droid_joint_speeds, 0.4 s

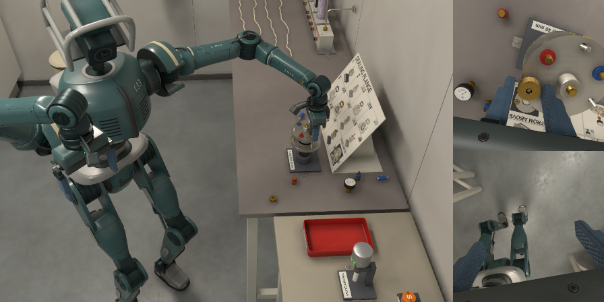R joints -16 139 42 91 -42 101 -148, 388 -278 543, 0 0 -100, 0 -100 0, 110. L joints 83 74 -92 74 -90 81 -131, 452 539 179, 0 0 -100, -75 66 0, 33. Torso joints 432. Base. Camera 1142 -597 1337, -51 51 -69, 73 69 -3

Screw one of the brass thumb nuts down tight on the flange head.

[0.00, 0.00, 0.00, 0.01, 0.00, 0.00, 0.00, 0.00, 0.09, 0.01, -0.13, 0.00, 0.06, -0.03, 2.07, 0.70, 0.001, 0.000, 0.000, 0.000]
